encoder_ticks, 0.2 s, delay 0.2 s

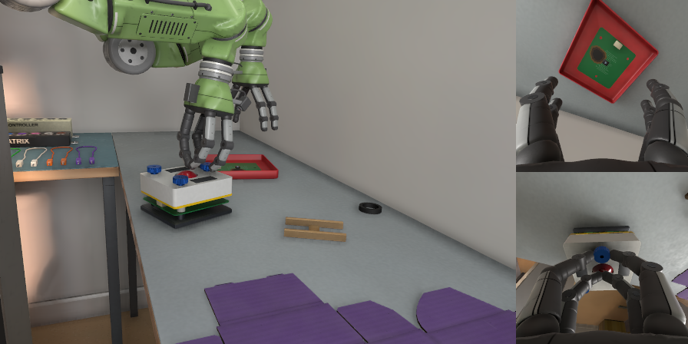R joints -50 5 53 33 133 127 -142, 362 128 92, -11 -18 -98, 84 -54 1, 19, tips 18 -17 146, 18 18 146, -18 5 146, -18 -6 145. L joints 42 1 18 96 63 -152 -10, 367 453 127, 0 0 -100, -85 53 0, 126, tips 18 73 147, 18 -73 147, -18 -73 147, -18 73 147. Torso joints 776. Base. Camera 632 -545 270, -22 94 -26, 97 24 4
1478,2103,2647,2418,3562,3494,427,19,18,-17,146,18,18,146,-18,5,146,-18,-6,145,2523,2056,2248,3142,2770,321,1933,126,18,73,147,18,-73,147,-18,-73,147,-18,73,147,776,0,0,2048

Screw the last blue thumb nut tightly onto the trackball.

1521,2101,2548,2569,3664,3516,1023,5,18,-8,142,18,4,141,-18,-7,140,-18,7,140,2524,2056,2248,3141,2770,321,1933,126,18,73,147,18,-72,147,-18,-72,147,-18,73,147,776,0,0,2048
